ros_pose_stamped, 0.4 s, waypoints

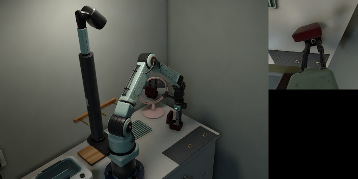R 417 61 48, 0 0 -100, 94 35 0, 21. Camera -626 -826 1098, 55 64 -53, 73 -68 -6
pose: {position: {x: 0.4166, y: 0.0613, z: 0.0483}, orientation: {x: -0.569, y: -0.822, z: -0.002, w: 0.001}}
gripper: {position: 0.0211}

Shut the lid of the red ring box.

pose: {position: {x: 0.4029, y: 0.0961, z: 0.1103}, orientation: {x: -0.665, y: -0.743, z: -0.030, w: 0.065}}
